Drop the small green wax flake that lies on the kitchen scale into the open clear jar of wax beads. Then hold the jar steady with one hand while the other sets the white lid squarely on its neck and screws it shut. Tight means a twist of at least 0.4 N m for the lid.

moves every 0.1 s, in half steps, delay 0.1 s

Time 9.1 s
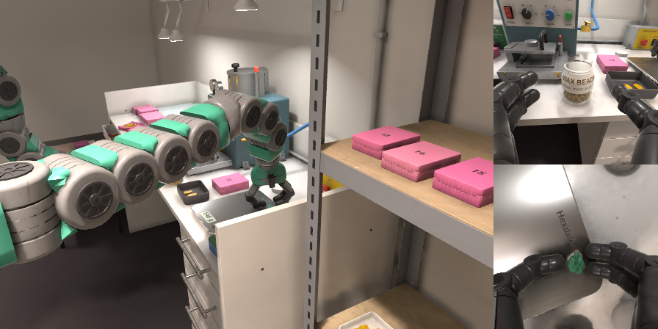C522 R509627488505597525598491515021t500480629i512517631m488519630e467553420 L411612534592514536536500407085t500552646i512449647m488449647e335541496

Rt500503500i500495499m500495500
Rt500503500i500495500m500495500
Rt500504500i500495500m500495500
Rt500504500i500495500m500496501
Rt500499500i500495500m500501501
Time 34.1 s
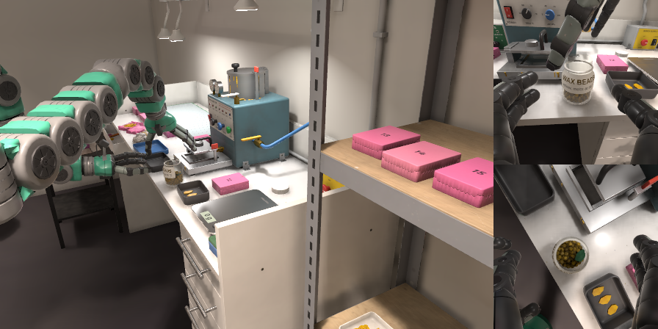C522 R433602541511589543599488499126t500425645i512574647m488574647e412543449 L411612534592514536536500407085t500552646i512449647m488449647e335541496

hold
R523492488502504499500t500503500i500497500m500497500
R549484472503508498500t500509500i500492500m500492500
R572472460506512499500t500512500i500488500m500489500
R585472454508514497500t500511500i500489500m500489500
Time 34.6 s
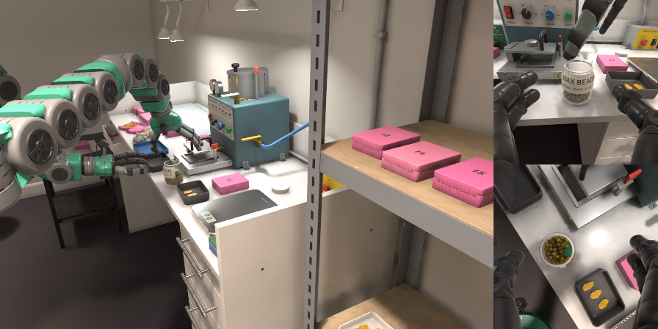C522 R441599536515588545599487493115t500433646i512565647m488566647e417531444 L411612534592514536536500407085t500552646i512449647m488449647e335541496

R603482453508516497500t500508500i500489500m500490500
R606492455510518496500t500506500i500489500m500490500
R610506460510518496500t500505500i500489500m500490500
R610514465510518496500t500506500i500490500m500490500
R610522469510518496500t500507500i500496500m500496500
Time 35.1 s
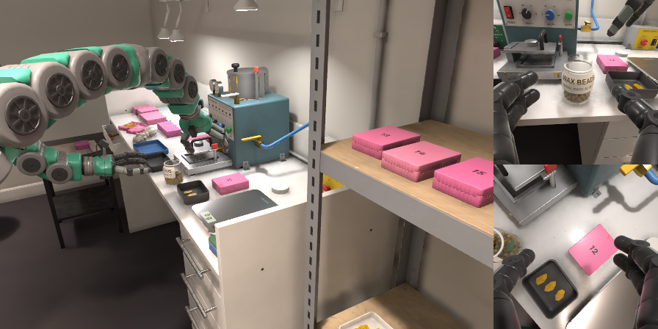C522 R467597526523584549597486478091t500443646i512550647m488552647e426523436 L411612534592514536536500407085t500552646i512449647m488449647e335541496

R610528469511518495500t500508500i500496500m500496500
R610532469512516497500t500503500i500500499m500500499
R608532473512516497500t500499500i500496500m500496500
R608532473512516497500t500499500i500499500m500499500
R598530477512516497500t500504500i500499500m500498500
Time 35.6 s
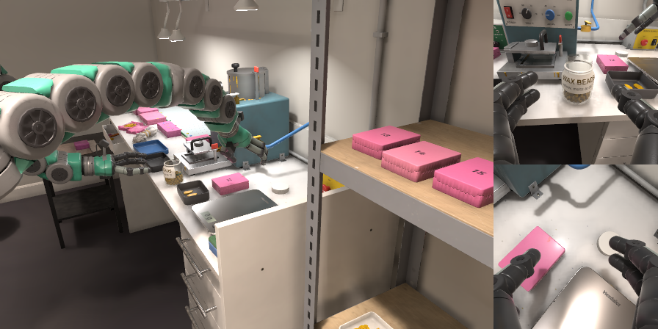C522 R497605518533579552592487462080t500449646i512545647m488547647e442529430 L411612534592514536536500407085t500552646i512449647m488449647e335541496

R582526480510512496500t500504500i500498500m500498500
R560520484506510499500t500502500i500500499m500499500
R532508492t500501500i500499500m500499500
R511502498t500505500i500497500m500496500
R500500500502500499500t500500499i500500501m500499500
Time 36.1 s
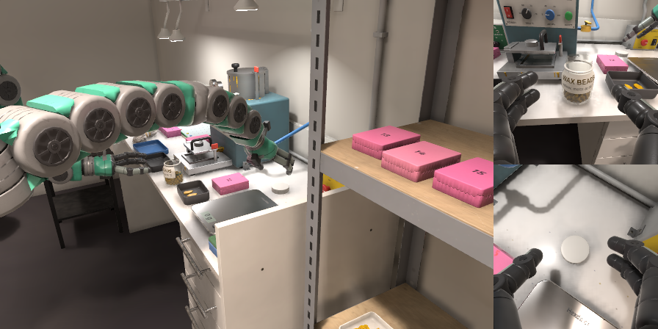C522 R514610514538575554588488454074t500453646i512544646m488544647e452538427 L411612534592514536536500407085t500552646i512449647m488449647e335541496

Rt500501500i500501500m500501500
Rt500499500i500502500m500502500
R501498502
hold
hold
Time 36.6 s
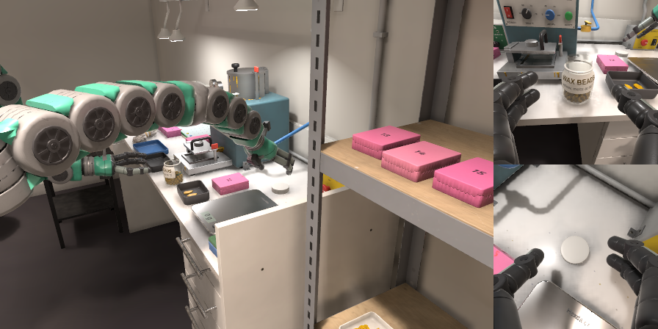C522 R514610514539575554588488454074t500454646i512545647m488545647e452538427 L411612534592514536536500407085t500552646i512449647m488449647e335541496

hold
hold
hold
hold
hold
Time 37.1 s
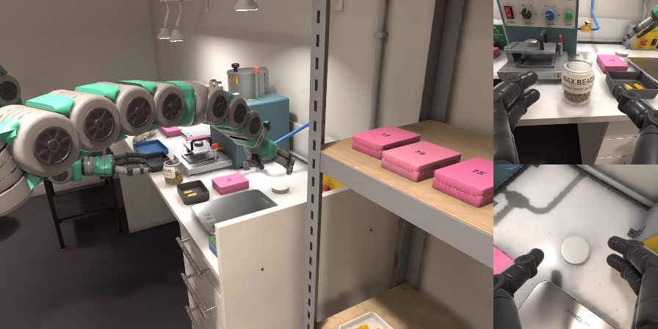C522 R514610514539574554588488454074t500454646i512545647m488545647e452538427 L411612534592514536536500407085t500552646i512449647m488449647e335541496

hold
hold
hold
hold
hold
